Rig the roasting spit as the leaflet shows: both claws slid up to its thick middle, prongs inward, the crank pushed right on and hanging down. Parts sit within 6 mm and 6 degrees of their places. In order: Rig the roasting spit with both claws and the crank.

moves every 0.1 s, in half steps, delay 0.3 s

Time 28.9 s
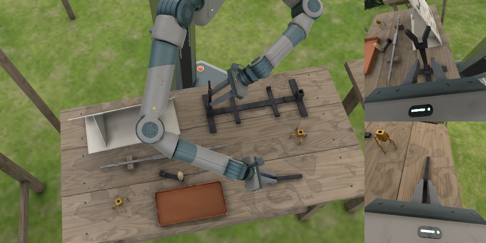C564 R577873363569572507510500400014e455796388 L512843442428568488483499598039e612794518

R504422516485486497500 L553450516499496498500
R510412529475474495500 L571438524499492498500
R516410544464464491500 L588432536498484496503
R525416562455454491500 L602428547498476496500
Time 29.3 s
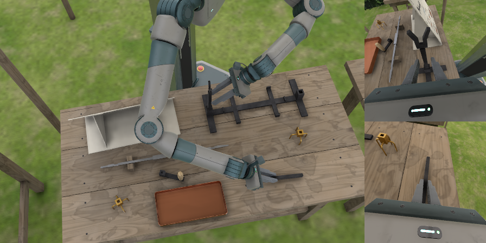C564 R577869363569572507511499401014e454794387 L515841443428568488483500598039e614792519

R532424576450448490500 L612430557500470496500e588438601
R536434587448446491500 L619432565500466496500
R538442593445444490500 L621434571503462496500
R539446594443444489500 L623436574503460496500
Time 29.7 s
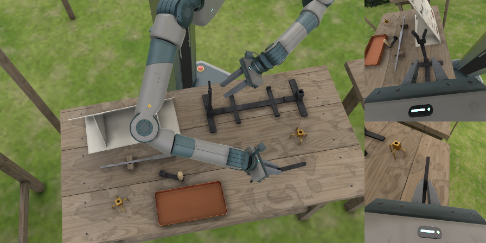C564 R580854370570571506530478407014e451786385 L530829448431570480473501596042e628782533

R538452597443444489500 L621438575505458497500
R539454599443444489500 L624438576505456497500
R539456599444442491500e538512496 L624440576507454496500e542436640
R537456600441442490500e545514495 L626440575508454498500e532434641
